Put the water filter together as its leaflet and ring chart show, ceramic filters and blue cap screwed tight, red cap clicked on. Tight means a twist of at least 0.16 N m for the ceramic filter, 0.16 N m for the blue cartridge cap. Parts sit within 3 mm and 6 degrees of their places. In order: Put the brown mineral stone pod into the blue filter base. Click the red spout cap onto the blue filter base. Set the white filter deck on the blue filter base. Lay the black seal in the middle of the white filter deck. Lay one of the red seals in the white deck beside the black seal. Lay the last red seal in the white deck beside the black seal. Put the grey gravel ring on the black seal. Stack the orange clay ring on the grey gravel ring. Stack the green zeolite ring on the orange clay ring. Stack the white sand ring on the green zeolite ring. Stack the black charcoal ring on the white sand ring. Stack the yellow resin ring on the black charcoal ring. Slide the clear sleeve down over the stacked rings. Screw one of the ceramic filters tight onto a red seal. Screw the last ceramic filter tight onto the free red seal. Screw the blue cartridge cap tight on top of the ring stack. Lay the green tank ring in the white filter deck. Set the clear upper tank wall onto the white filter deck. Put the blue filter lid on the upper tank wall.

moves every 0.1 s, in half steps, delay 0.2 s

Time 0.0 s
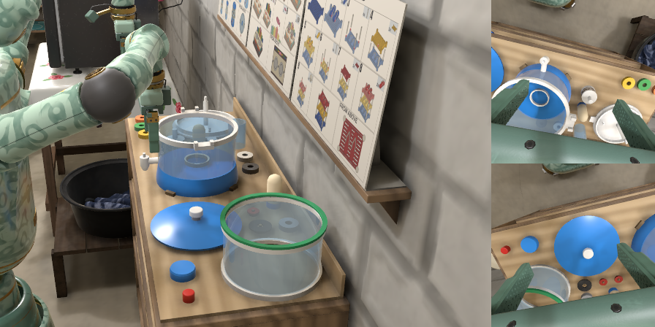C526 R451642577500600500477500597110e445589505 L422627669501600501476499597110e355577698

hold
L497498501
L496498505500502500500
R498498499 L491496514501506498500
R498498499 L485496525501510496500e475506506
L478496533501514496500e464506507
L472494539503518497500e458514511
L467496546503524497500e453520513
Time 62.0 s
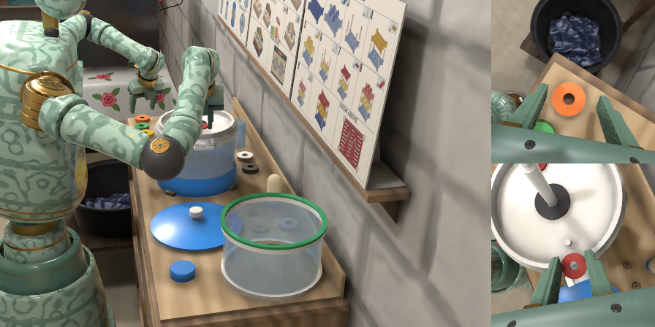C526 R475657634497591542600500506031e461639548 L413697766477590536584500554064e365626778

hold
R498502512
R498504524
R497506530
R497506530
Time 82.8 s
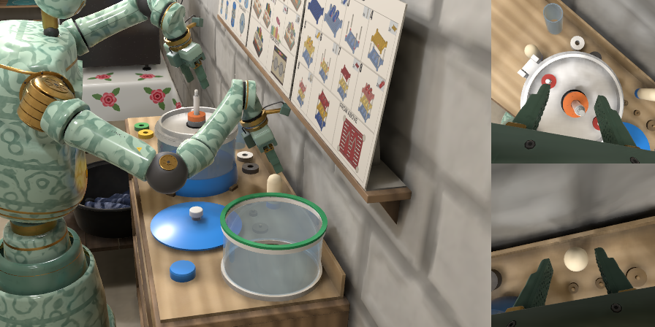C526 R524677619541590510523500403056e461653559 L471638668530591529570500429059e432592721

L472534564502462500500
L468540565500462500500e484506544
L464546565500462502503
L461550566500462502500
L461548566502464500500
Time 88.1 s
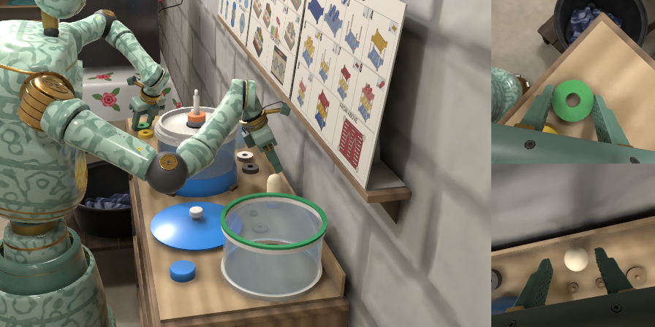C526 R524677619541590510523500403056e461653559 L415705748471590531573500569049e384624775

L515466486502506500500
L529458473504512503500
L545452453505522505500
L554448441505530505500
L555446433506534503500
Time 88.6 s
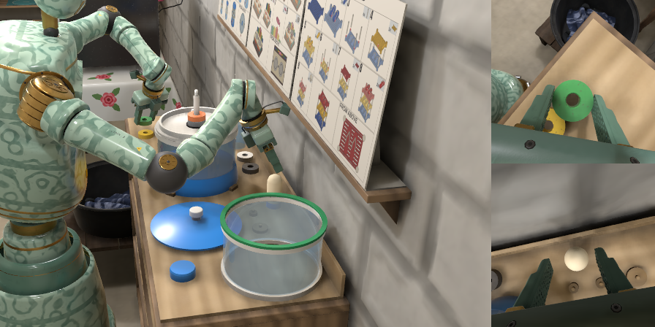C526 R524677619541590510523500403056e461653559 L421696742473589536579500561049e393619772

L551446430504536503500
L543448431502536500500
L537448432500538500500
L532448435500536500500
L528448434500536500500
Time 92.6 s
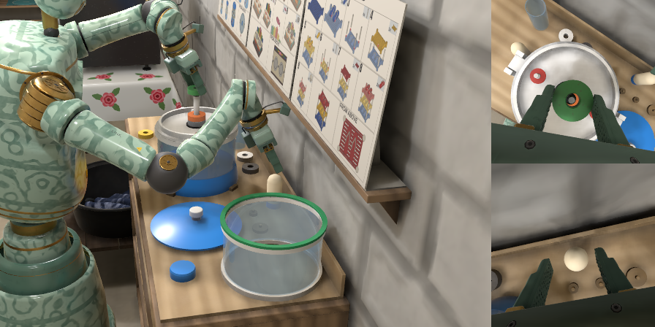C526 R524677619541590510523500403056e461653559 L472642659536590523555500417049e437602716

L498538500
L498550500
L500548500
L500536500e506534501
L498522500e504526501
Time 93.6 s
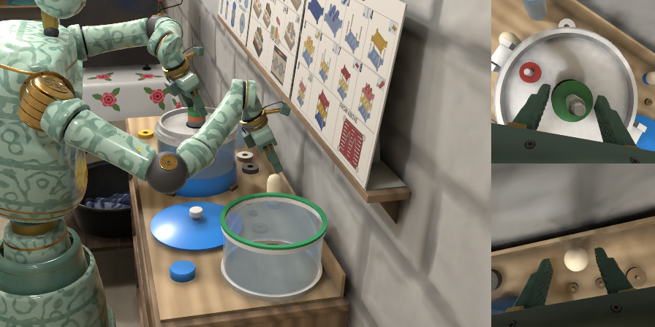C526 R524677619541590510523500403056e461653559 L472656659535591523555500417059e440613716

hold
L498484500
L498466500
L498444500
L498430500500502500500
L499434504
L504452511500504500500
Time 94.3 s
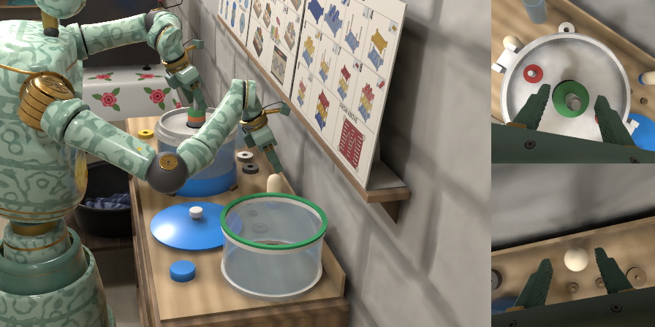C526 R524677619541590510523500403056e461653559 L472647659536590523555500417059e438604716

L515478531500510502500
L523500555500520502500
L525522576498528502500e490564579
L524536590498532502500
L519546595499534504500
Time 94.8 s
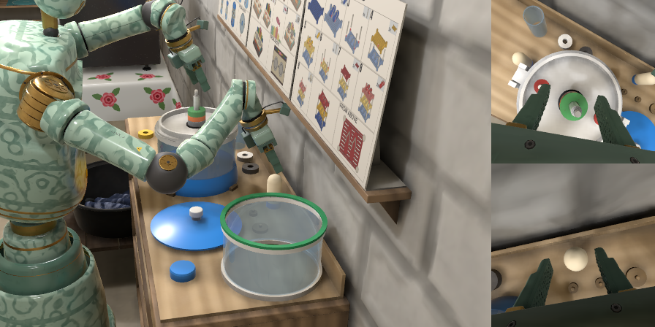C526 R524677618541590510523500403056e461653559 L475640667537591518545500411059e436608727

L514552592499534504500
L510562587500534502500
L508570581500536502500
L512574565502538502500
L519572550502538500500e458608505
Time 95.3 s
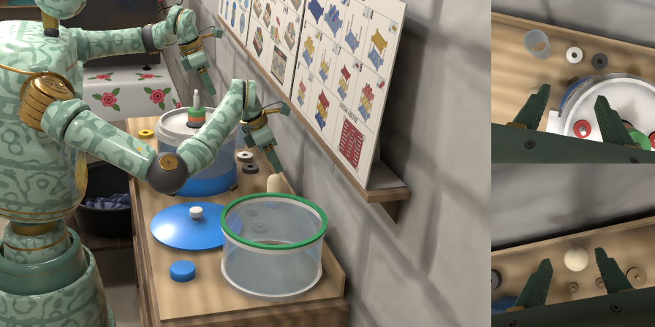C526 R524677619541590510523500403056e461653559 L480656694537593503511499401059e425637747

L529566528502538500500
L539560509502538502500
L550554491502538502500
L557552478502538502500
L558554470502538502500
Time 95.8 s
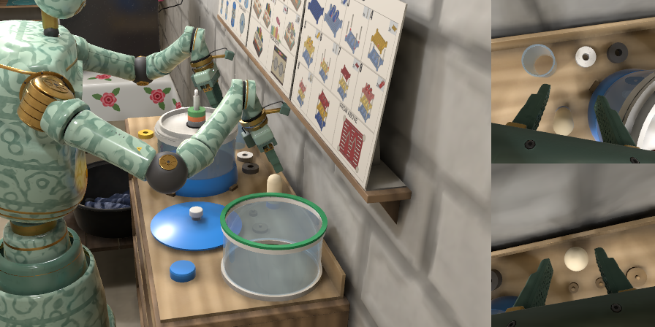C526 R524677619541590510523500403056e461653559 L487673701534594492479500402059e420659742

L557558468504538503500
L550566469503534505500
L542568469505530507500
L527554474505522505500
L515532482504512501500
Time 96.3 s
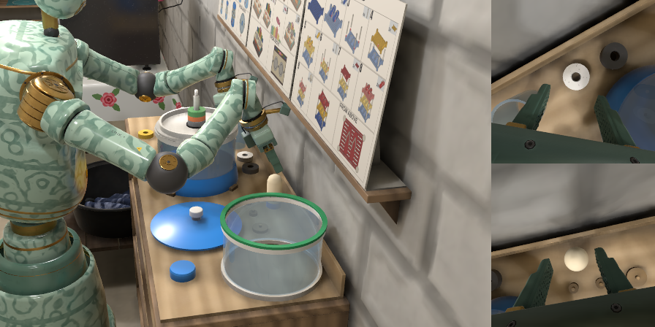C526 R524677619541590510523500403056e461653559 L502690695524596484447499415059e426664726

L506514489502506500500
hold
hold
hold
hold
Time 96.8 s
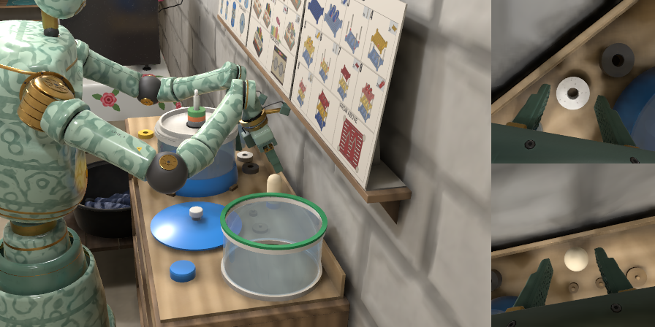C526 R524677619541590510523500403056e461653559 L505697692520597485440500420059e427663723

hold
L498512500
L496524499500498498500
L496534499
L496534499
L498526500
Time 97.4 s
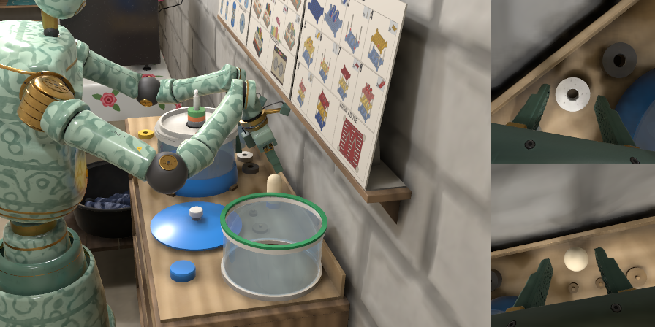C526 R524677619541590510523500403056e461653559 L504701692521597485441501420059e426666723

L498516500
L498506500
hold
hold
L500498500498500500484
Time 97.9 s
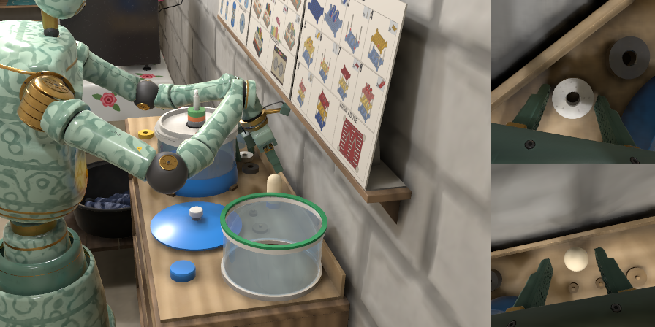C526 R524677619541590510523500403056e461653559 L504706692521597485441501420059e425667722

hold
L498500500500500500500
hold
hold
hold
L500488500500500500490
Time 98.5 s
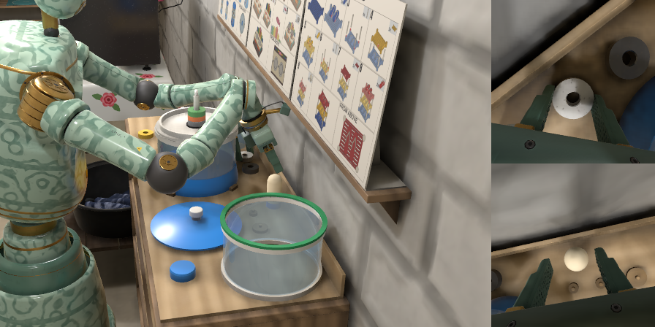C526 R524677619541590510523500403056e461653559 L504706692522596484441500420049e425667723

L498476500
L495458503500498498500
L490444508498496498500
L479428516495490495500e491496527
L465418522493484493500
L450418528494478491500
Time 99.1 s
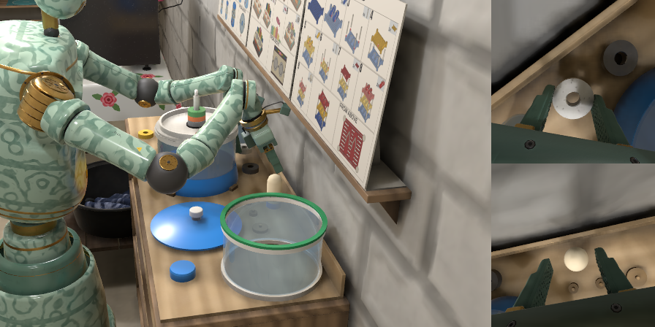C526 R524677619541590510523500403056e461653559 L502694693525595484444501417048e425666727

L442420528494472491500
L437426521495466495500
L437428513498464498500
L439428501500464500500
L441426489499464504500
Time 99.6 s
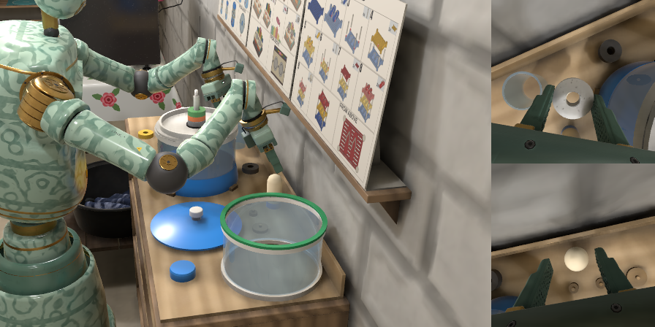C526 R524677619541590510523500403056e461653559 L489674699536592487466500406048e418660743

L444422472499464508500
L447420458500466510500
L451424446500468510500
L455428437500470510500
L456432427501472508500
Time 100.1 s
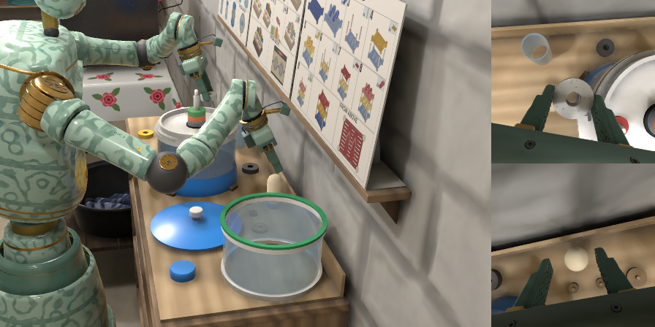C526 R524677619541590510523500403056e461653559 L474654693536593500498500400048e424632749

L461438422499472508500e531394441
L467446415499472508500
L474454408499472506500
L482468407499474504500
L491482415497476504500
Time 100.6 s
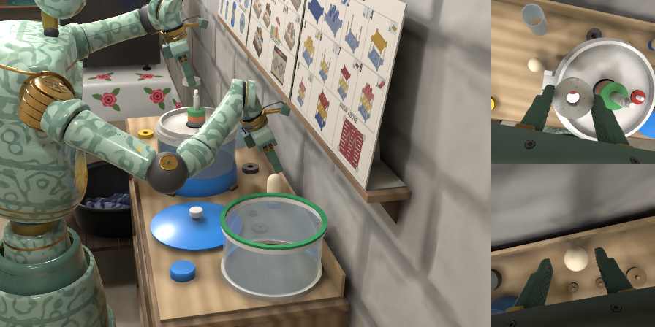C526 R524677619541590510523500403056e461653559 L465638672528596508524501403048e432603732

L497494436497482504500
L499500459498490502500
L499500482498496500500
hold
hold
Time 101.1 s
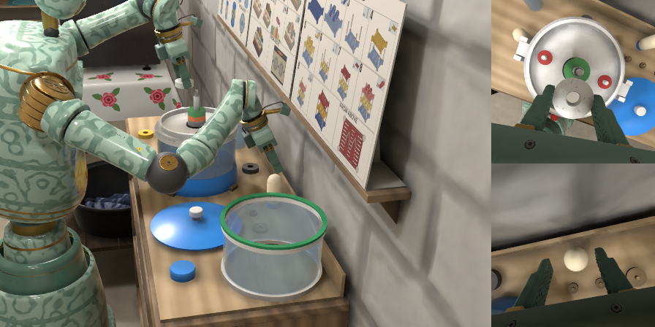C526 R524677619541590510523500403056e461653559 L463635655524596511540501408048e435595718

hold
hold
L509500504
L521500510
L530500514e505518505
L532502516e507524505
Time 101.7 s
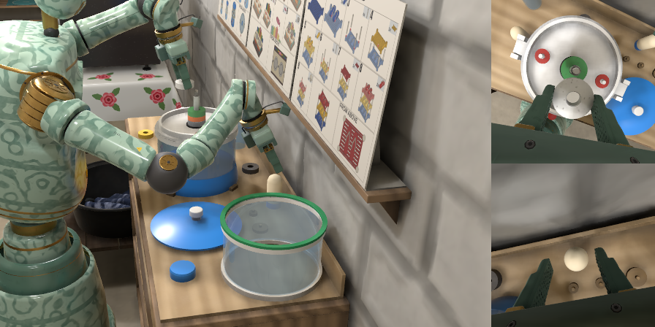C526 R524677618541590510523500403056e461653559 L465635655524597511540501408048e435596718

L524508513
L513512506
L506516503
L500518500
L498518500
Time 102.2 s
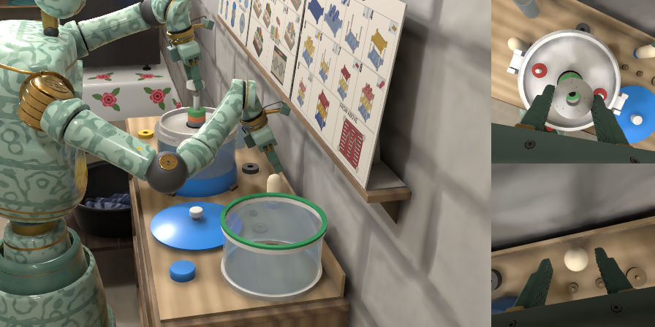C526 R524677619541590510523500403056e461653559 L471637658524597511540501408048e436601719

L498516500
L498516500
L498520500
L498530500
L498538500
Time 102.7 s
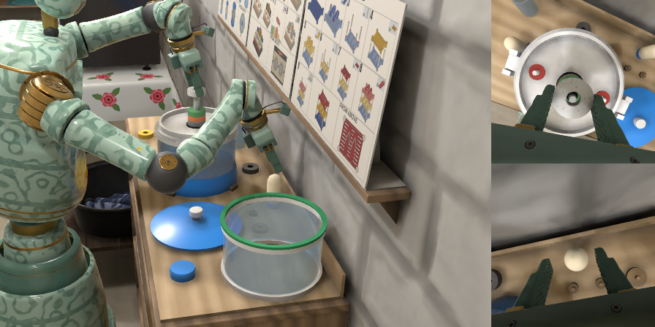C526 R524677619541590510523500403056e461653559 L471642658524596511540501408048e437605720

L500536500
L500528500
L500518500
L500510500500500500514
L500504500500500500511
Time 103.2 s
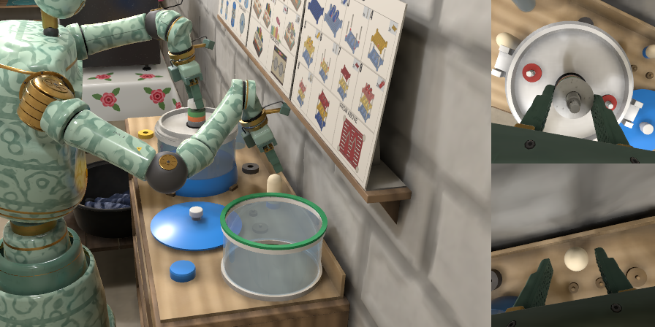C526 R524677619541590510523500403056e461653559 L471651658524596511540501408048e438611720

hold
hold
hold
hold
L498486500
L498472500
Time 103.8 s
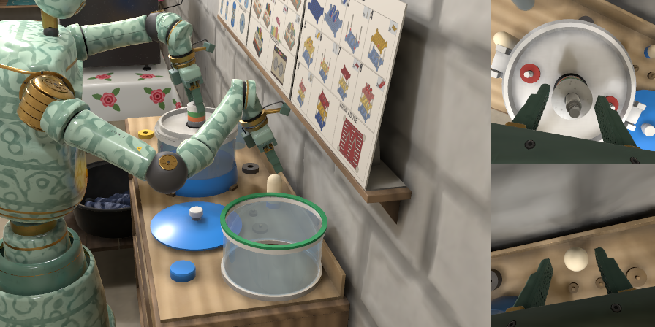C526 R524677619541590510523500403056e461653559 L471652658524596511540501408059e439612720

L498452500
L498440500
L501446504498498500500
L504462511498496502500e493480505
L511484530493490505500e494500521
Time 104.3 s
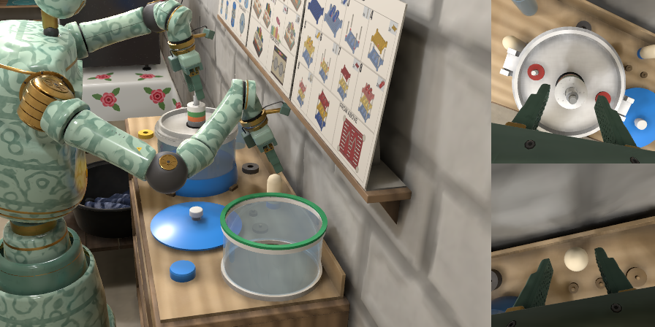C526 R524677618542590510523500403056e461653559 L471639659524597510541500409059e437603720

L516504548490484508495e493518539
L518524570486480512500
L515538584482478511487
L511548585480480507500
L508554581479480504487
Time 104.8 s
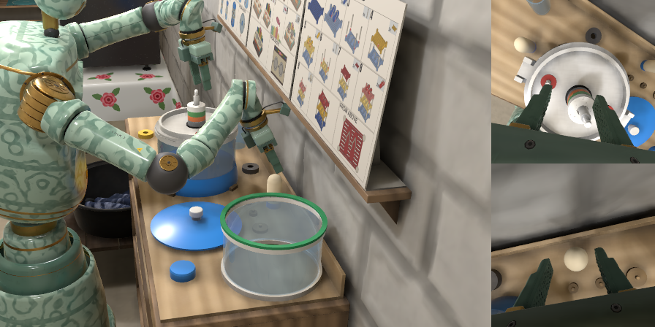C526 R524677618541590510523500403056e461653559 L475643673515599503554494416042e434609733

L511564573479480506500
L514572566479480506487
L521582551477480504500
L526588533475480504491e469594523
L530592512473482505500
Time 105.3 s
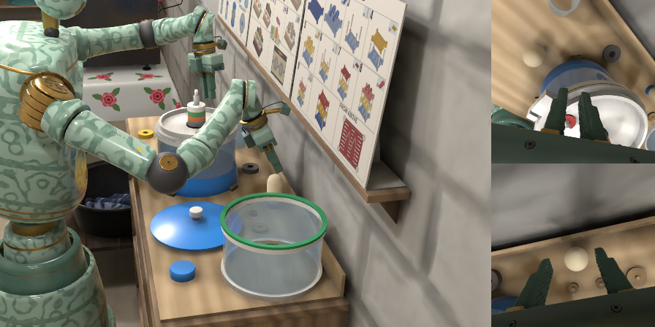C526 R524677619541590510523500403056e461653559 L479662692511598484569481430016e424630749

L536592494473482505495
L547586476475482506500
L555576463477484504500
L562562452479484502500
L565548447483484503500
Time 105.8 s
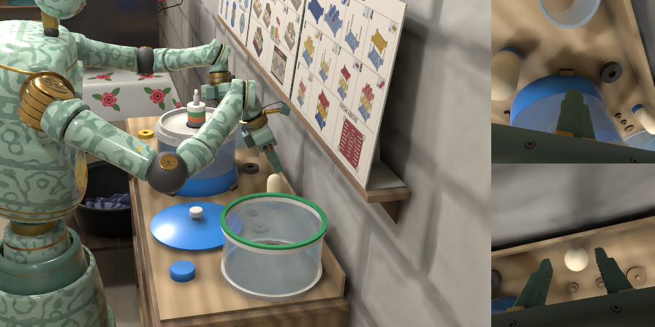C526 R524677619541590510523500403056e461653559 L490686690510592463580471448000e423650744

L557538443487486502500
L547530445492488501500
L530520457496492499500
L518510469498494498500
L508502481
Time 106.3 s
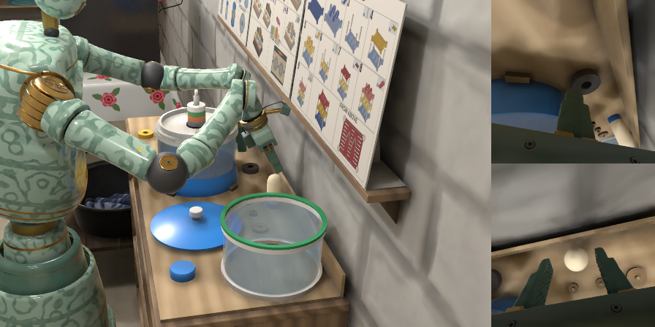C526 R524677619541590510523500403056e461653559 L503697677512588455587469461000e430655729

hold
hold
hold
L503502494
L506508489
L509510483
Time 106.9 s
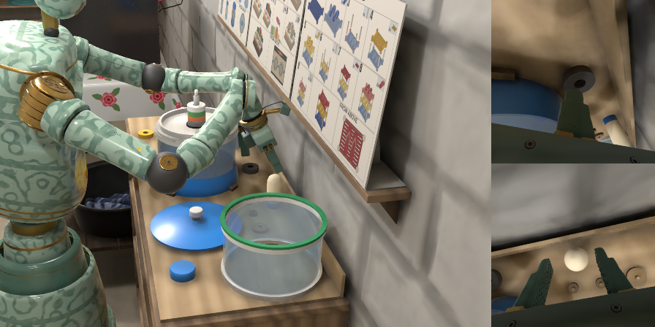C526 R524677619541590510523500403056e461653559 L505697675513588455587468462000e431655726

L509510483
L511510482
L511514484
L506514487
L503514494
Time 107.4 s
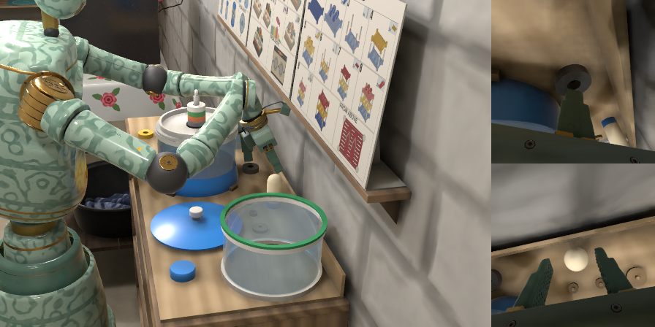C526 R524677619541590510523500403056e461653559 L507700670513588455587468462000e433655720

L500510498
L498506500
L493504507
L487504516
L483504527
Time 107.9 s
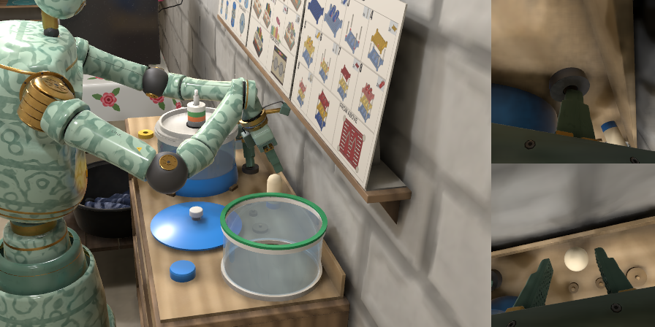C526 R524677618541590510523500403056e461653559 L508703670513588455587467462000e433656720

L477504535
L473504538
L473504538
L475506538
L475506536
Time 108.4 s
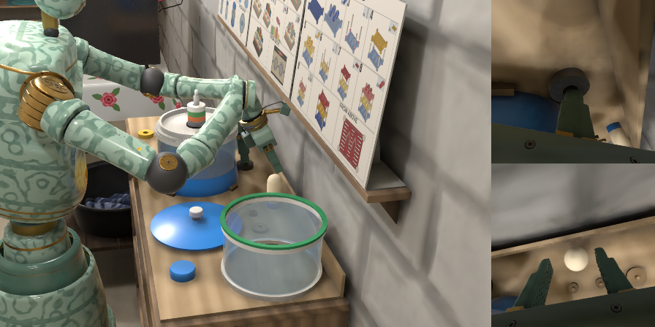C526 R524677619541590510523500403056e461653559 L503703677514588454587467463000e428659729

L478506531
L484504523
L492498513
L497490506
L498476502
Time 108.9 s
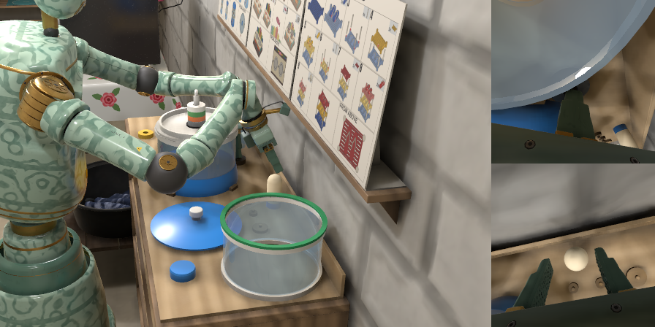C526 R524677619541590510523500403056e461653559 L498703685514588454587467462000e423660736

L498468502502498502514
L500466502506494509511
L500470502509490516540
L500480502512490525532
L497492504513492529540
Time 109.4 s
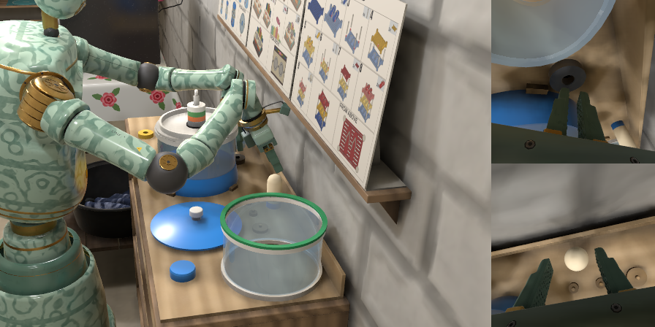C526 R524677619541590510523500403056e461653559 L498696685510590459590474465013e426654736

L497500504511492526521
L497506504510494522500
L498510502505496515500
L500510500502496511500
L500504500
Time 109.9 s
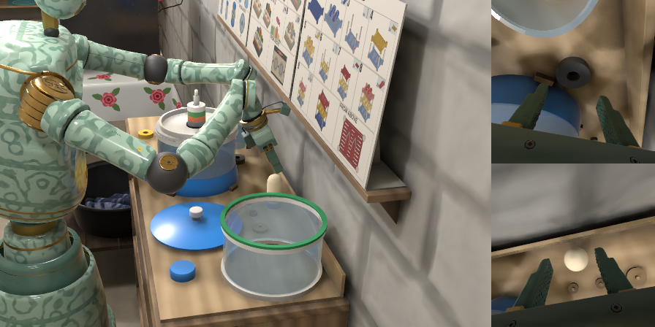C526 R524677619541590510523500403056e461653559 L498696686492594467595497470064e434647727

hold
hold
L498512502
L498524502502500498500
L498532500
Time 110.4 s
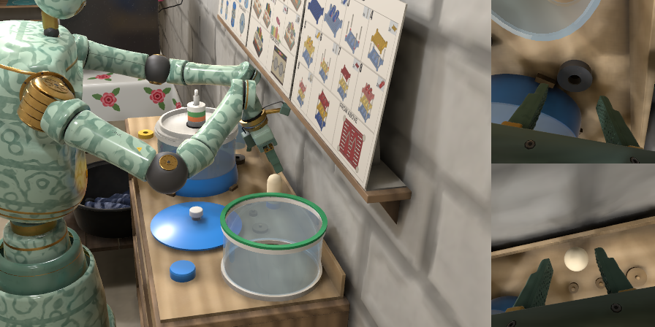C526 R524677619541590510523500403056e461653559 L498697686490594467596500471064e434648726

L498534500
L498526500
L500516500
L500508500
hold
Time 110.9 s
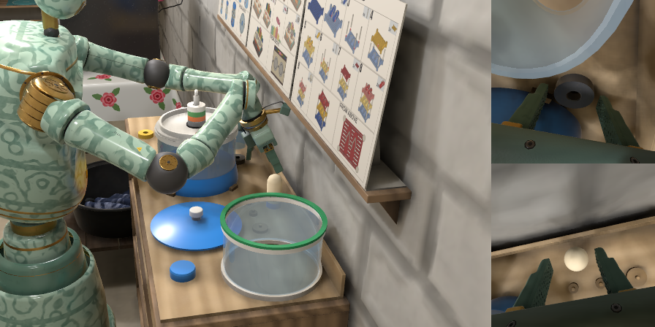C526 R524677619541590510523500403056e461653559 L497705686490594468596500471064e433651724

hold
L498498500500498500478
hold
L498498500500500500500
hold
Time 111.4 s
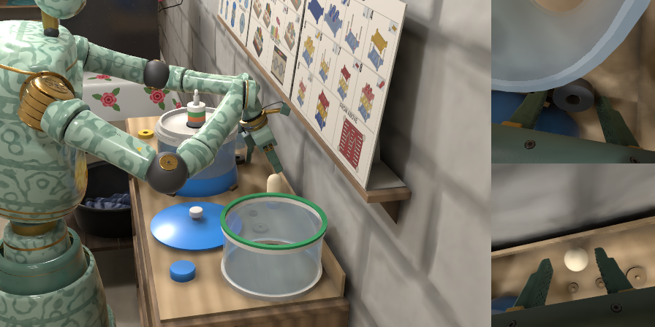C526 R524677619541590510523500403056e461653559 L497706686491594468596500472064e433651724

hold
L500500500
hold
hold
hold
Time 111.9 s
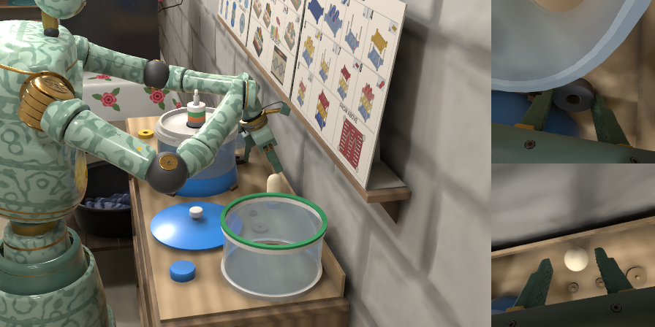C526 R524677619541590510523500403056e461653559 L498706686491594468596500472049e433651724

hold
L498488500500500500490
L496474501500498500500
L487462506500488500500
L476456510498478502500
L465454516498470502500
L453452524500466502500
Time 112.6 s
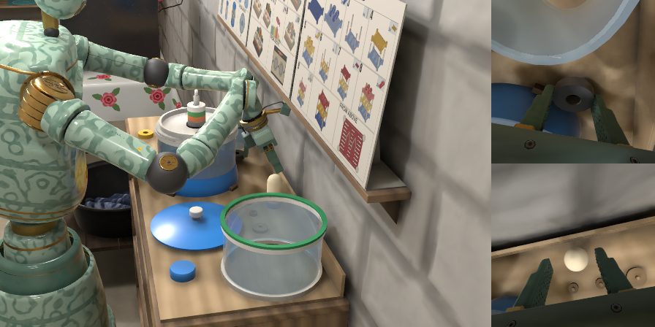C526 R524677618541590510523500403056e461653559 L496700687493594467598500478049e431650731

L445440533502466502500
L442428538502470502500
L448420539506480503500
L455412536508490503500
L465406526508498501500
